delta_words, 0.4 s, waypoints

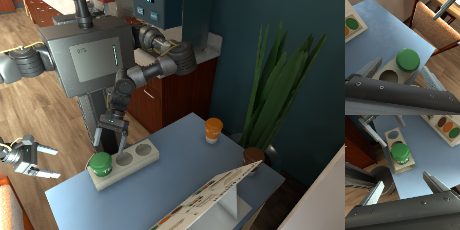R -421 632 479, 60 74 30, 45 0 -89, 105. L -249 647 574, -23 77 -60, -93 0 36, 105. Base. Camera 819, 1 64 77, 100 -2 0

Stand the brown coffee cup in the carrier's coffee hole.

R right 1 tipaway 0 L right 148 up 8 away 12 ccw 12 B500500500
